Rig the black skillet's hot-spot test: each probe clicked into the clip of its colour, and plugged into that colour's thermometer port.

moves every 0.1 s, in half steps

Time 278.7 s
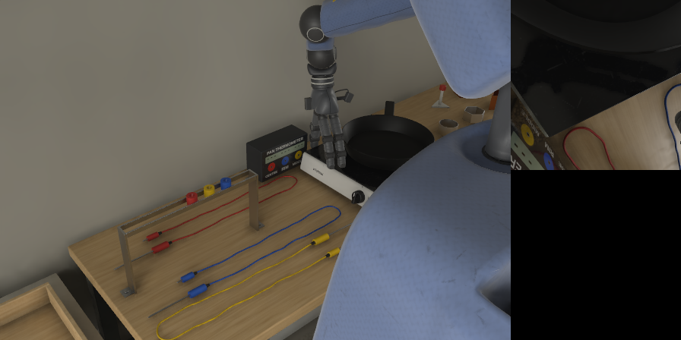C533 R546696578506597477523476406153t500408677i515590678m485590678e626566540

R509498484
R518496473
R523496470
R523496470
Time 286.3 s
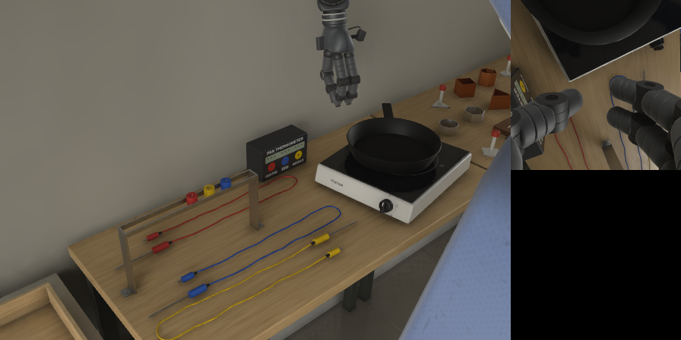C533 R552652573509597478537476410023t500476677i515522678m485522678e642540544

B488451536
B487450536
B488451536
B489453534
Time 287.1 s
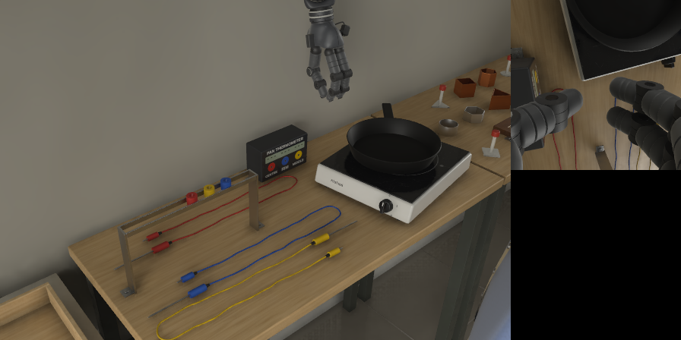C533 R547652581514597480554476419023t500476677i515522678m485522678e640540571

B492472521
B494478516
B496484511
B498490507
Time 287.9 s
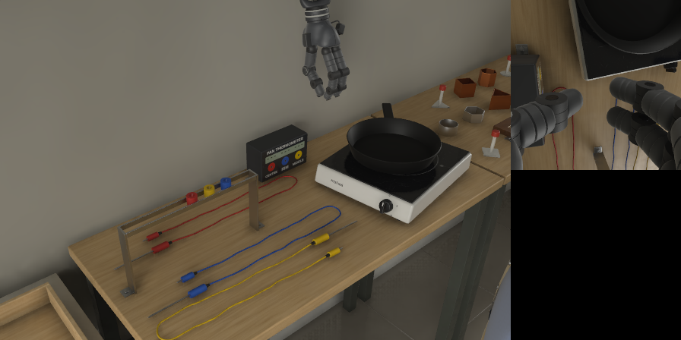C533 R546652582515597481557476422023t500476677i515522678m485522678e639540578

hold
R489494489
R472488478502500501500
R457482467504498502500
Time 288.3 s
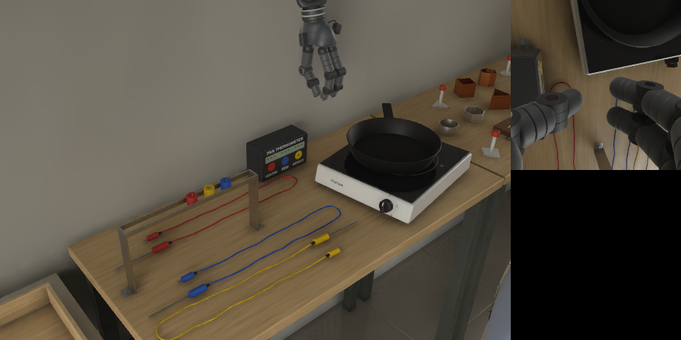C533 R543651581514597481557476422023t500476677i515522678m485522678e637540577

R449480460505498504500
R441478454505500504500
R435476452503500503500e447488481
R426472448503500503500e439484475
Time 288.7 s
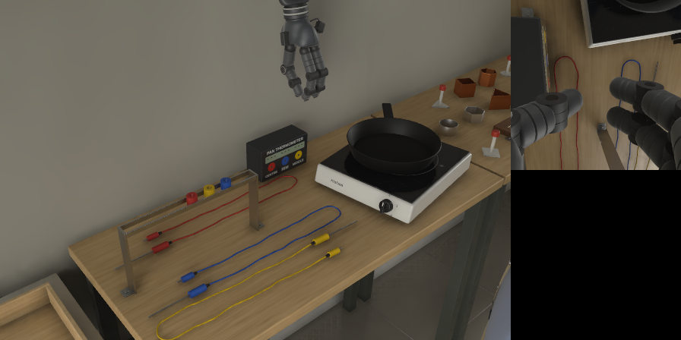C533 R529647571512598484559480421023t500476677i515522678m485522678e628537574

R421470444505498504500e436486472
R418470441505498504500e432490470
R417470438503500503500e431492468
R415468438502500505500e428492464
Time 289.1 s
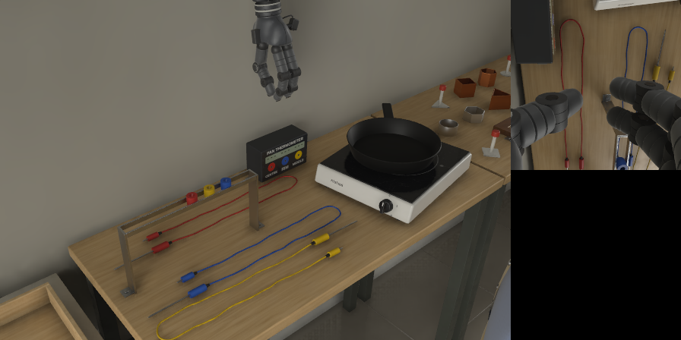C533 R511641558510599487559484421023t500476677i515522678m485522678e614533566

R415470438505500504500
R413468439505498504500
R413470437505498504500
R413470437504498506500e429480441
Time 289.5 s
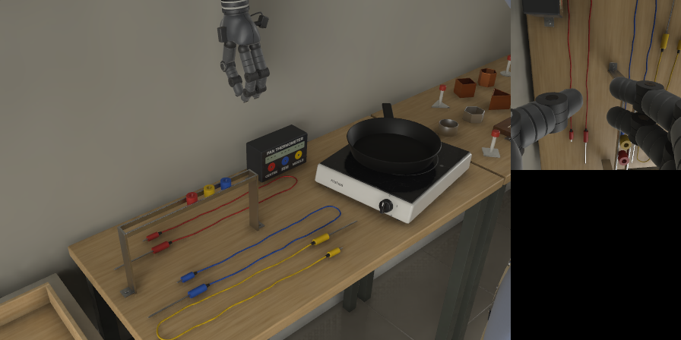C533 R492635545508599491561488422023t500476677i515522678m485522678e598530556

R415470438e430470428
R417466438505500504500e427480429
R416468440505500504500e427496436
R415470439504500506500e427504436
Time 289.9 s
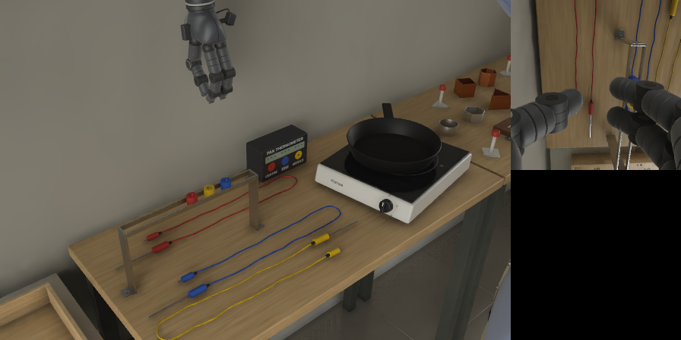C533 R473628533506600493561491422023t500476677i515522678m485522678e582525540

R415470439504500506500
R416470440505498504500
R420470442505498504500
R426472444505500504500
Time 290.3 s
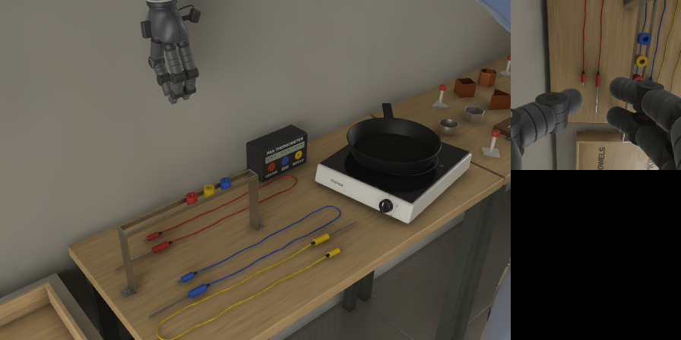C533 R455622520503600496562495422023t500476677i515522678m485522678e567526524

R432476449505500504500
R439478454505498504500
R446480458505498504500
R458484466
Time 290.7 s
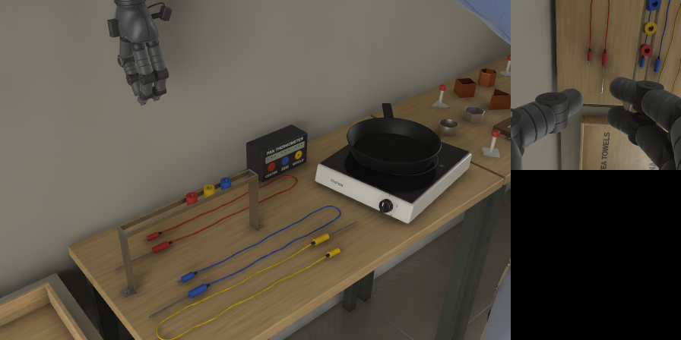C533 R443619512501600499563499422023t500476677i515522678m485522678e556528508

R469488475503500503500
R483492484
hold
hold
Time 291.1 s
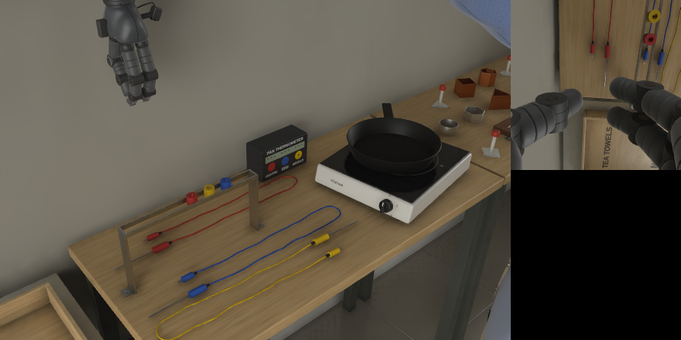C533 R439617509500600500563500422023t500476677i515522678m485522678e553529503

hold
hold
hold
R504496495
hold
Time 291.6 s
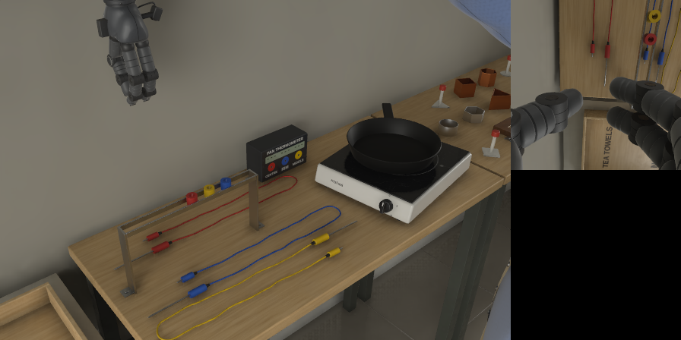C533 R439617509500600500563500422023t500476677i515522678m485522678e553529503

hold
hold
hold
R502500496
R502506496e490512492
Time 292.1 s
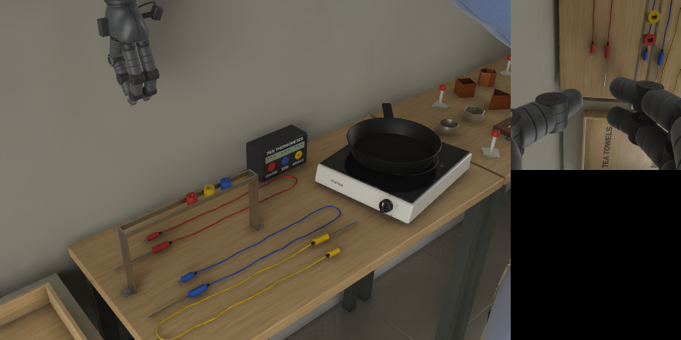C533 R439617509500600500563500422023t500476677i515522678m485522678e553529504

R502512496e491520490
R502520496e490530492
R502526496e491540494
R502534496e491546494
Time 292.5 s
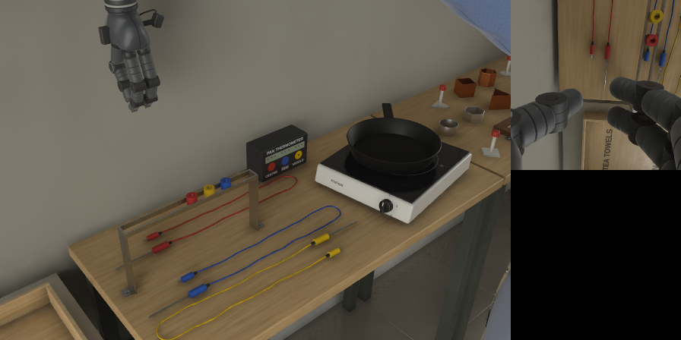C533 R439622509500600500563500422023t500476677i515522678m485522678e554533503

R502540496e491552496
R502546496e490554498
R502552496e491556501
R502550496e490556498
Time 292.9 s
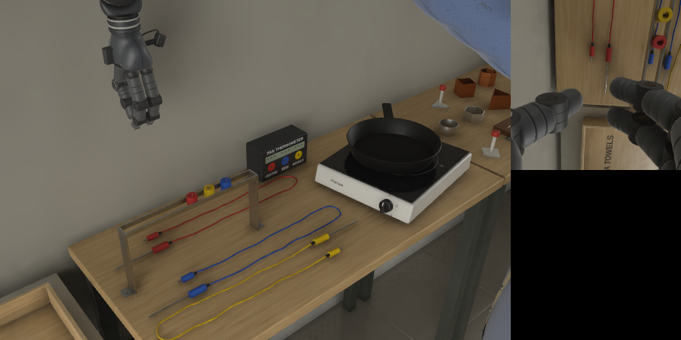C533 R439632509500600500563500422023t500476677i515522678m485522678e554542504

R502544496e491554496
R502540496e491552494
R502538496e491552494
R502538496e490552494
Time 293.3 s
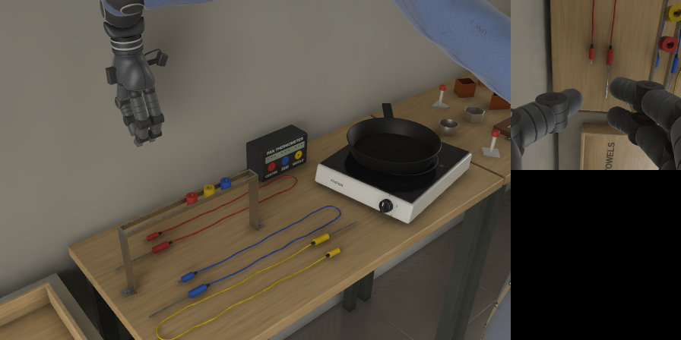C533 R439641509500600500563500422023t500476677i515522678m485522678e554552504

R502540496e491552496
R502540496e491550494
R502540496e491552494
R502542496e491554496
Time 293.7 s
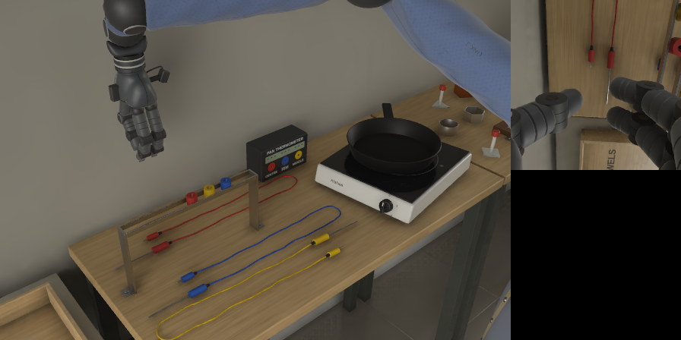C533 R439651509500600500563500422023t500476677i515522678m485522678e554561504

R502540496e491552496
R501538498e491550494
R502540496e491550494
R502540496e491552494
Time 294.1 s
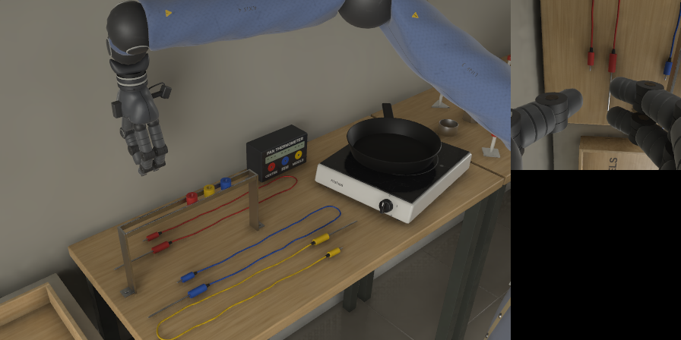C533 R439659509500600500563500422023t500476677i515522678m485522678e553570504

R502540496e491552496
R502540496e491550496
R502538496e491550494
R501540498e491552494
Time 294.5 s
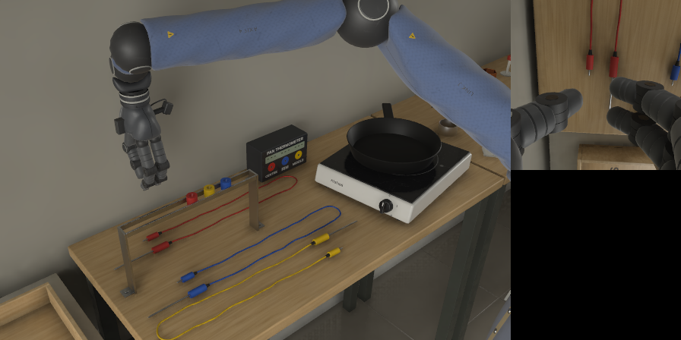C533 R439670509500600500563500422023t500476677i515522678m485522678e553580504

R501542498e491552494
R502542496e491552496
R502536496e491550494
R502540496e491550496
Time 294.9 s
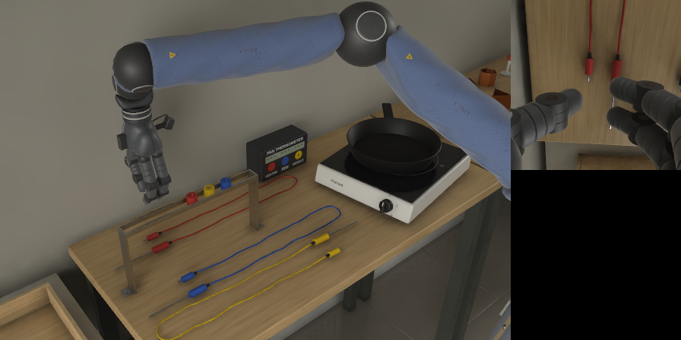C533 R439678509500600500563500422023t500476677i515522678m485522678e553589504

R502538496e491548494
R501540498e491550496
R501536498e491550494
R502540496e493550497
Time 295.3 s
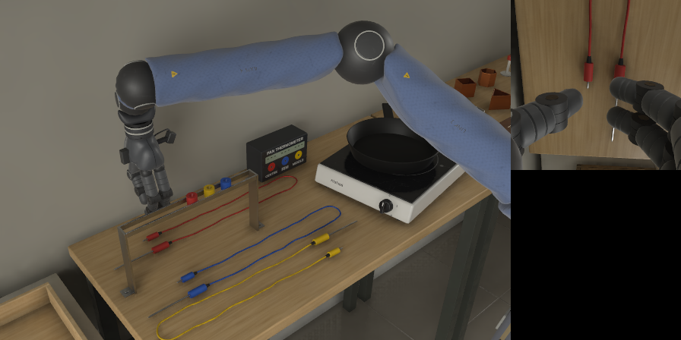C533 R439688509500600500563500422023t500476677i515522678m485522678e553598504

R502538496e493548495
R502540496e491550496
R502538496e491550496
R501536498e491548494
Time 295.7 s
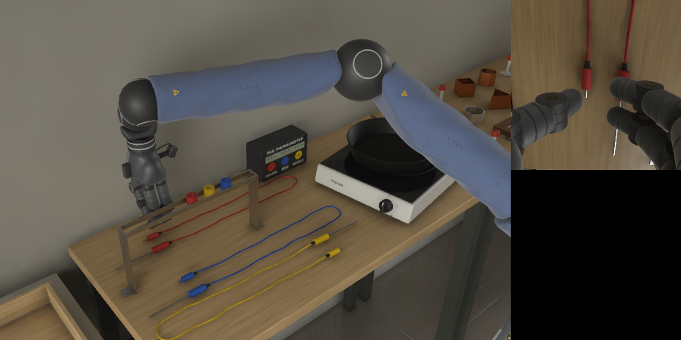C533 R439697509500600500563500422023t500476677i515522678m485522678e553607504

R501530498e492546493
R502524496e492542488
R502518496e493534491
R501510498
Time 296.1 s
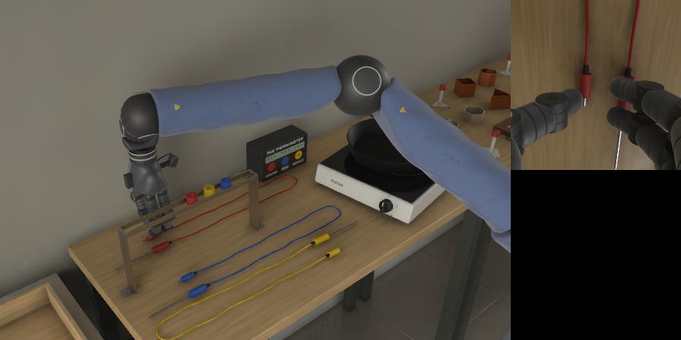C533 R439703509500600500563500422023t500476677i515522678m485522678e553614503

hold
hold
hold
hold
R502498496
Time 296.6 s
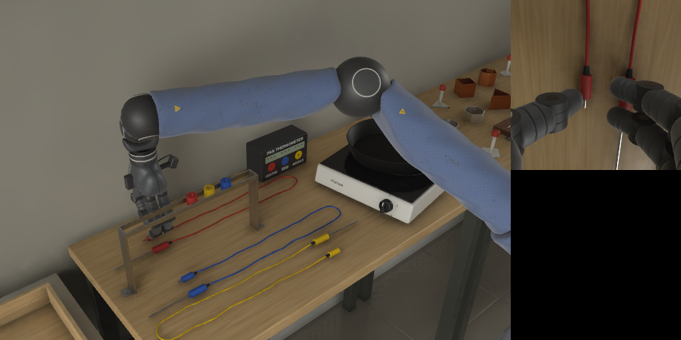C533 R439703509500600500563500422023t500476677i515522678m485522678e553614503

R506494490
R511492483
R515494478
R516498476
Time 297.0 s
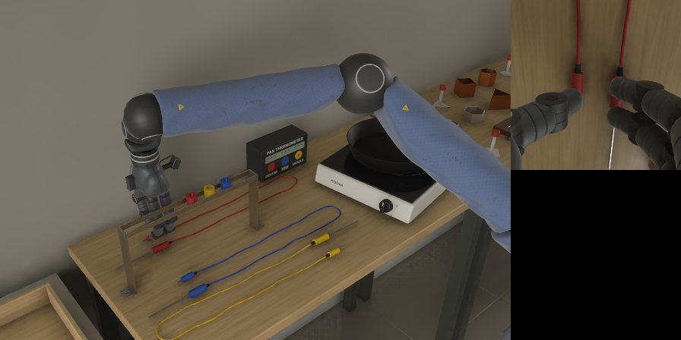C533 R441702507500600500563501422023t500476677i515522678m485522678e555613504

R515504478
R512506481
R507504488498502499500
hold
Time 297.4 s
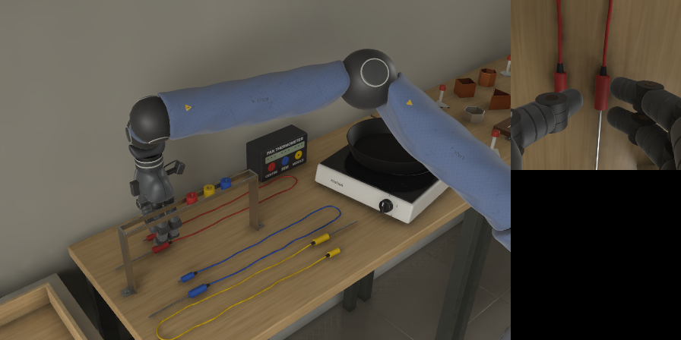C533 R443703503500600500563500422023t500476677i515522678m485522678e557612507

hold
hold
hold
R502500496
R504504495
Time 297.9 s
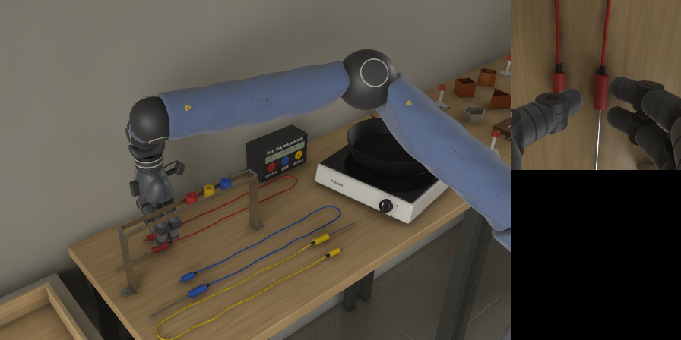C533 R443704503500600500562500422023t500476677i515522678m485522678e557612507

R506508496502498501500
R506510496
R506508496
R504508495
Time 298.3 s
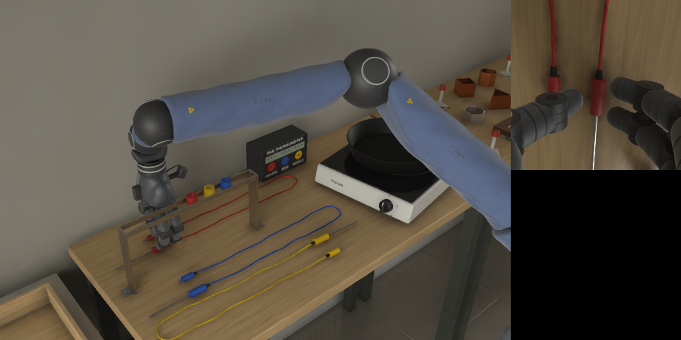C533 R445706502500600500563501422023t500476677i515522678m485522678e558612509

R503508497
R503510497
R504510495
R502508494
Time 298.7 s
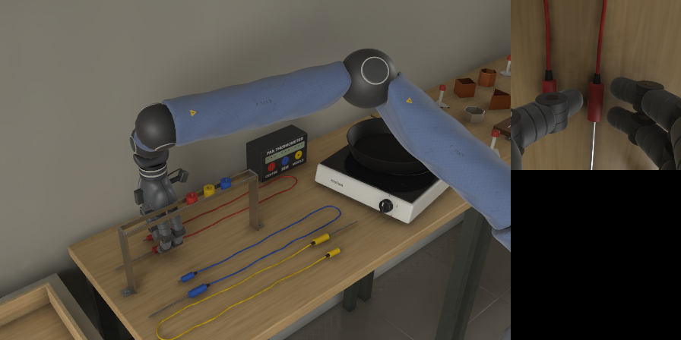C533 R445708502500600500563500422023t500476677i515522678m485522678e558613511

R502506496
R501504498
R501504498
R501504498
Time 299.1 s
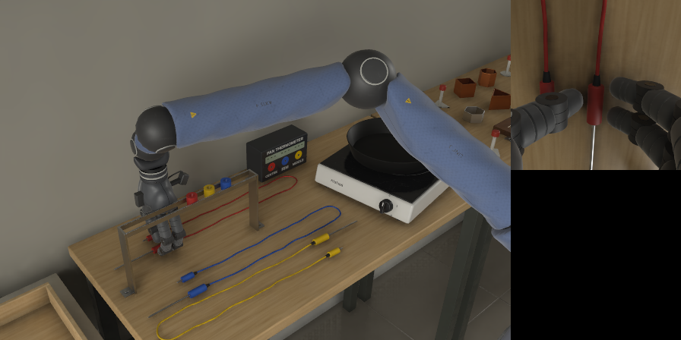C533 R445710502500600500563500422023t500476677i515522678m485522678e558614511

R501504498
R501504498
R501506498
R501498498
hold
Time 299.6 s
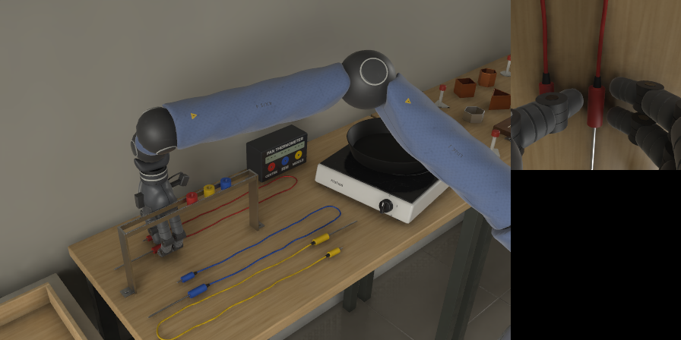C533 R445711502499600500563501422023t500476676i515522678m485522678e558614512

R502498496
hold
hold
hold
R502500496501498498500
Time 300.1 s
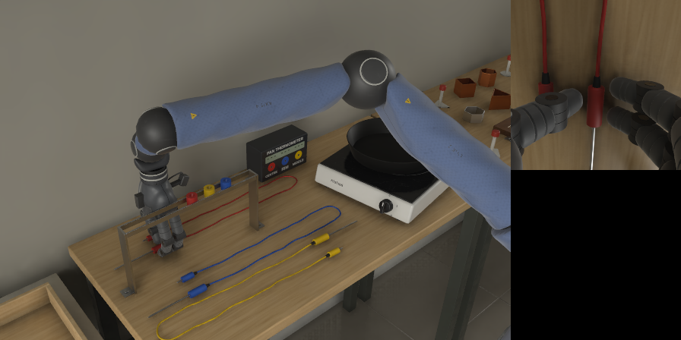C533 R445711502500600500563501422023t500476677i515522678m485522678e558614512

R500502496t500504500i500497500m500497500
Rt500505500i500496500m500496500
R500502496498500499500t500505500i500496500m500496500
Rt500505500i500496500m500496500
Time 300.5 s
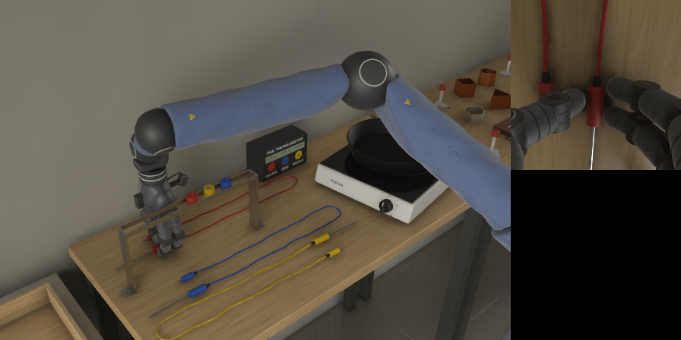C533 R445711502500600500564500423017t500479677i515519678m485518678e557614511

Rt500505500i500496500m500496500
Rt500505500i500496500m500496500
Rt500506500i500496500m500495500
Rt500507497i500496498m500496498
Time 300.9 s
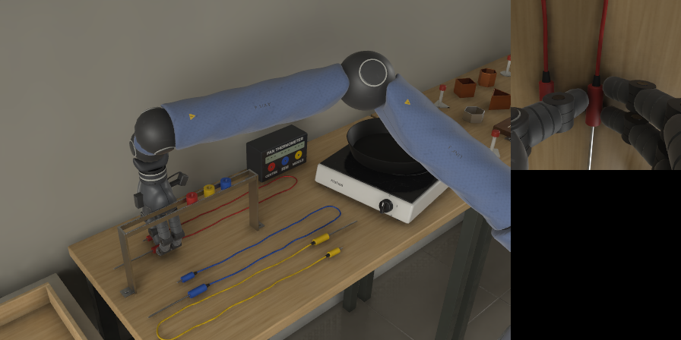C533 R445711502500600500564500423012t500482677i515516678m485516678e557614511

Rt500521490i500486494m500486494
Rt500533481i500476488m500476488
Rt500535479i500473486m500473486
Ri500472486m500472486
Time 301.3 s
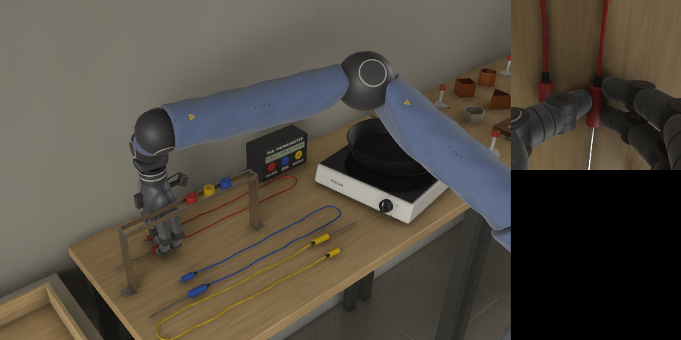C533 R445711502500600500564500423007t500485675i515514677m485514677e557614511

hold
Rt500533481
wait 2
R502492496
R501480498502500501500
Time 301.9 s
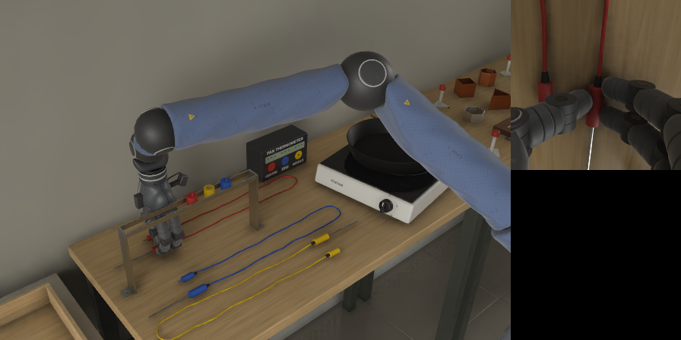C533 R445711502501600500564500423007t500485675i515514677m485514677e557614511

R494462509504490506500t500531482i500474487m500474487
R489446521509480515500t500526486i500478490m500478490
R487434531517468522500t500525488i500479491m500479491
R486424533524458527500
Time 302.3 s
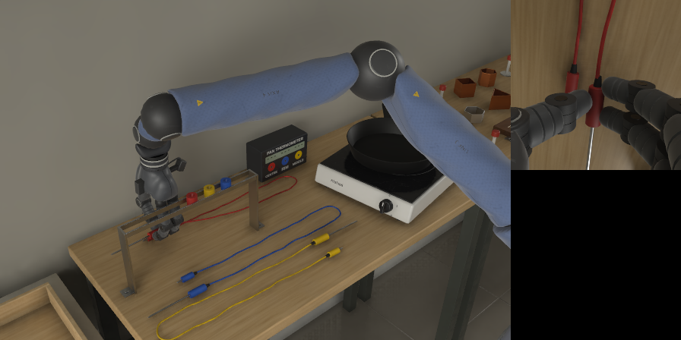C533 R443701507491599506574511433007t500485675i515515677m485514677e563608511

R491416529527454528500t500528485i500476489m500477489
R497410524530452527500t500532482i500473487m500474487
R503404519533454526500t500533480i500472486m500473486e579436508
R509404510535456525500t500533481e582436501
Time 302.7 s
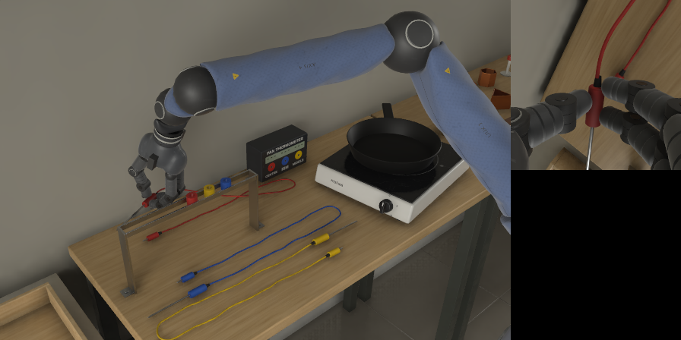C533 R441685512470594518586535462007t500485676i515514677m485514677e579594514

R517404500539458522500
R523408496541460521500
R530412491544462520500e576462516
R535418484544464518500e573468517
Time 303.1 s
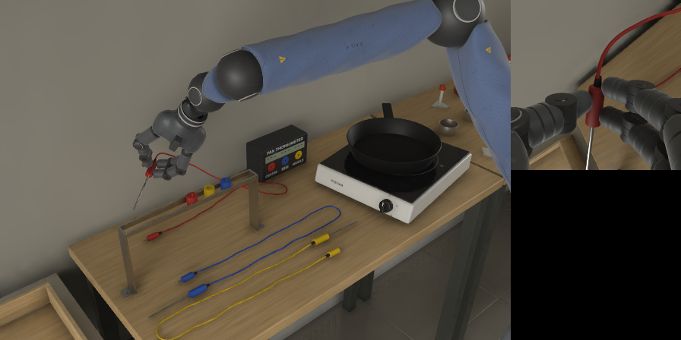C533 R444664513448580531584554503007t500485675i515514677m485514677e598582514

R540430475548466515500e568474514
R547438465550468514500e560482516
R549448459553470513500t500530484i500475488m500475488e550492525
R551454458553474513500t500533481i500472486m500473486e544490514
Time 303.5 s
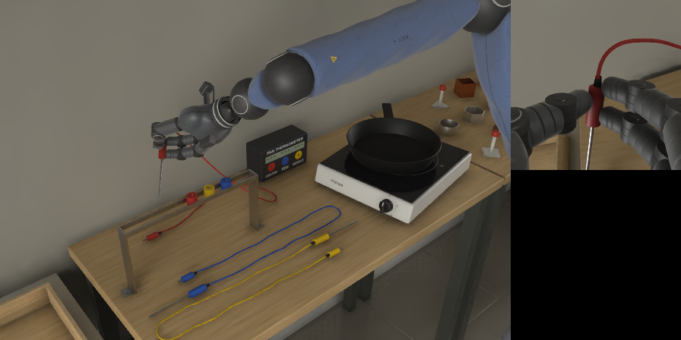C533 R454648507428556541569553548007t500485676i515514677m485514677e612577518

R552464456554478511500e530494510
R551470454556480510500e525486493
R549478455558484511500e512488486
R547482454558486511500t500531483i500473487m500474487e498490480
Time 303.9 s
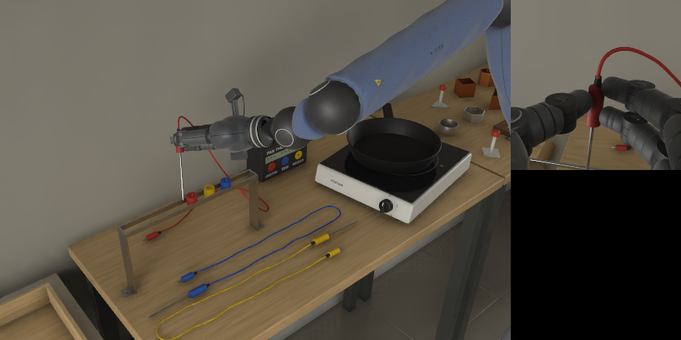C533 R465641499417531547556533576007t500485675i515514677m485514677e618574516

R543486459559490509500e491484458
R537490463559494509500t500533481i500472486m500473486e485474431
R531494467549496507500e482476428
R523494475535500505500e482482439
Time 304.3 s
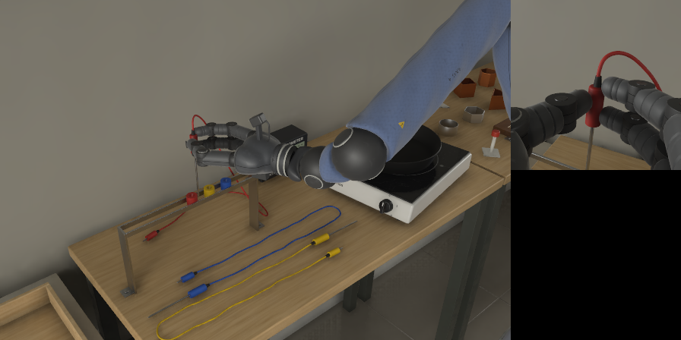C533 R473638491413505549549502587007t500485675i515514677m485514677e617569504

R514498486518502503500t500531483i500473487m500474487e486492464
Rt500526487i500477489m500478490e491498485
Rt500524488i500479490m500479490
Rt500523489i500480491m500480491
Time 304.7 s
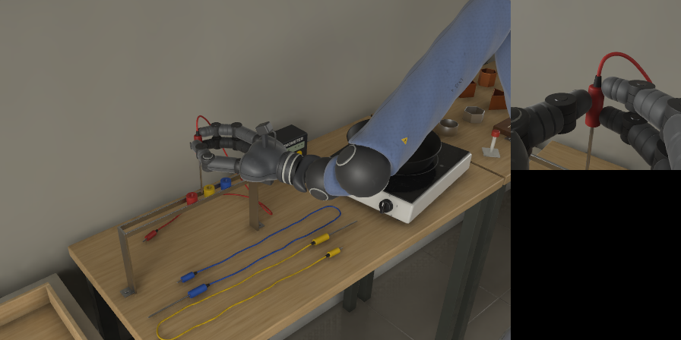C533 R475638490413500550550496587007t500485676i515514677m485514677e615568499

R500498496
hold
hold
R498498495
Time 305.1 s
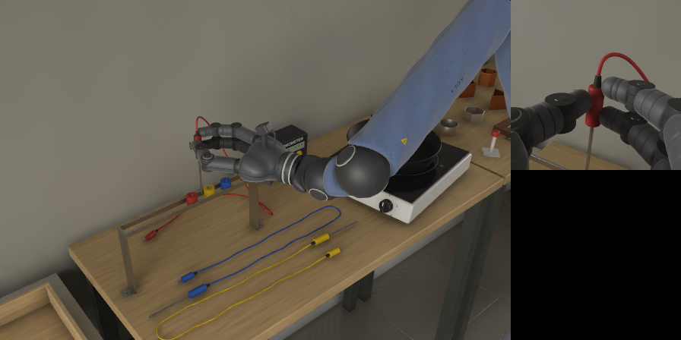C533 R475638490413500550550496587007t500485676i515514677m485514677e615568499

hold
hold
hold
R497496503
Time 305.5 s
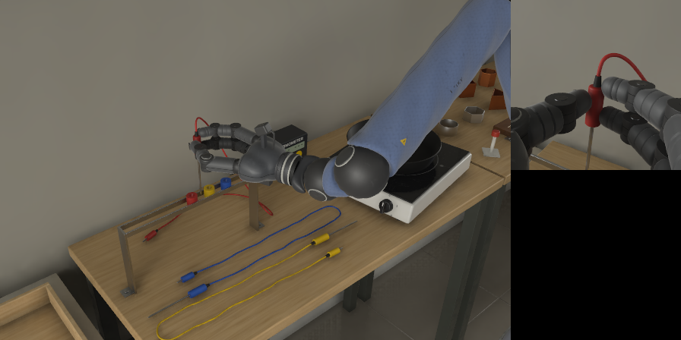C533 R475638490413500550550496587007t500485676i515514677m485514677e614568499

R490496509502498501500
R483498510
R481502510502498501500
R485504505
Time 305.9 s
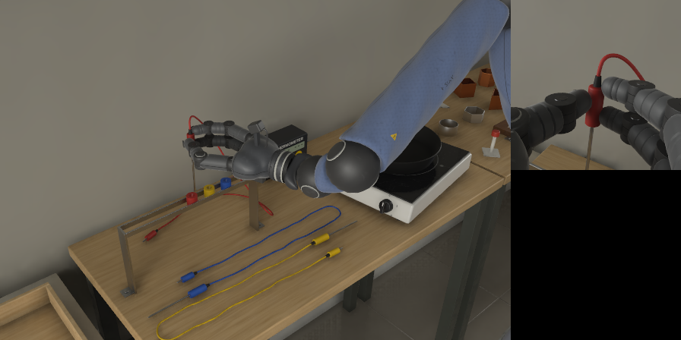C533 R471638492413499549549495587007t500485676i515514677m485514677e613569502

R490504503
R494504500
R496506498
R498510499
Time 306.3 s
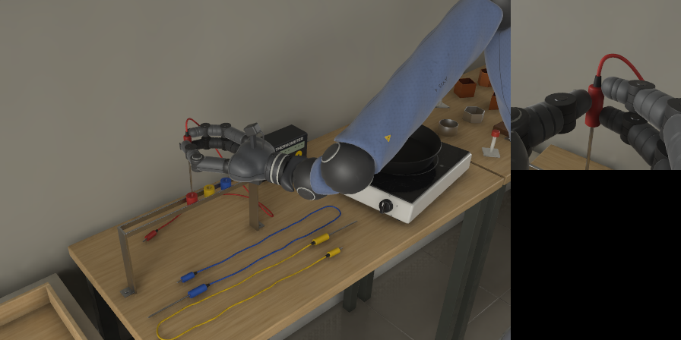C533 R469640493413499549549495587007t500485676i515514677m485514677e611571503

R501512498
hold
hold
hold
hold
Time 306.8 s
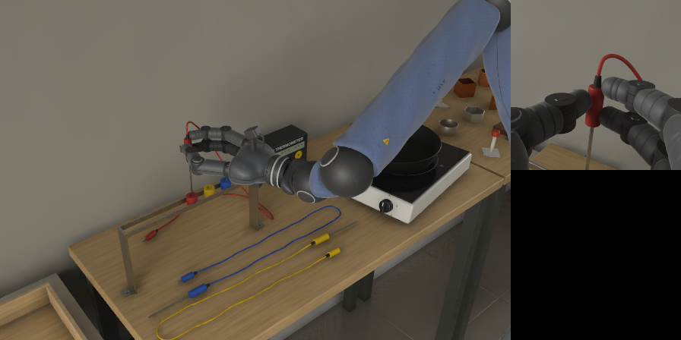C533 R470642493413499549549495587007t500485676i515514677m485514677e610571503

R499514497e488502493
R499530497
R497548497
R497558497
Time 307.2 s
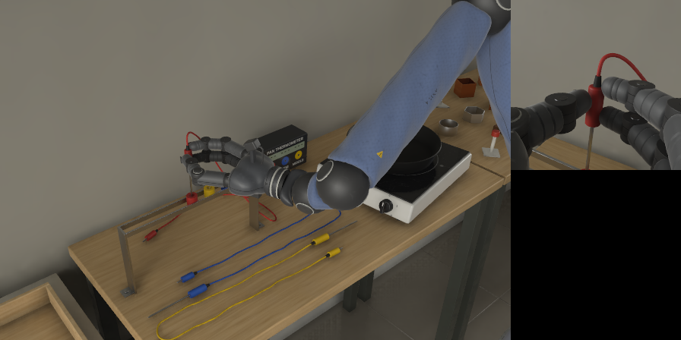C533 R469650493413499548548495587007t500485676i515514677m485514677e605572501

R498562499
R499560497e447518476
R502556496t500528485i500478490m500479490
R500550496t500531482i500475488m500476488
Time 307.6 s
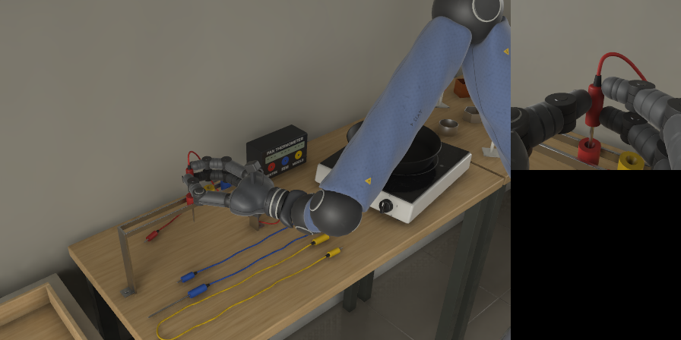C533 R469661493413498548548495587007t500485676i515514677m485514677e596575496

R499540497t500534480i500473487m500473487e469510475
R499530497e480502464
R502520496e488496461
R501516498e490496466
